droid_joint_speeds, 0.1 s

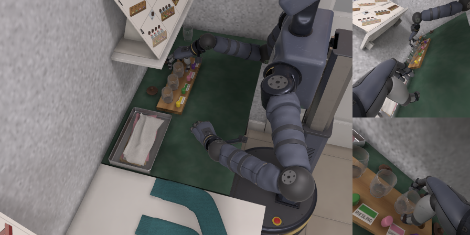R joints 13 13 -22 109 3 -72 20, 554 -135 73, 17 1 -99, 98 12 17, 63, tips 15 8 124, 24 85 125, 6 85 125, -10 40 66, -22 39 59. L joints 80 111 -116 138 128 -19 -74, 299 269 157, 21 -27 -94, -57 74 -35, 40, tips 15 -19 124, 21 -74 125, 4 -74 126, -13 -75 122, -28 -77 110. Torso joints 757. Base. Camera 67 1087 1372, 24 -57 -79, -94 -33 -5

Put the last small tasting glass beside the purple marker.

[0.10, -0.01, 0.02, 0.14, 0.05, -0.24, -0.02, 0.35, 0.000, 0.000, 0.000, 0.000, 0.000, 0.000, 0.000, 0.000, 0.000, 0.000, 0.000, 0.000, 0.000, 0.000, 0.000, 0.00, 0.00, 0.00, 0.00, 0.00, 0.00, 0.00, 0.58, 0.000, 0.000, 0.000, 0.000, 0.000, 0.000, 0.000, 0.000, 0.000, 0.000, 0.000, 0.000, 0.000, 0.000, 0.000, 0.000, 0.000, 0.000, 0.00]
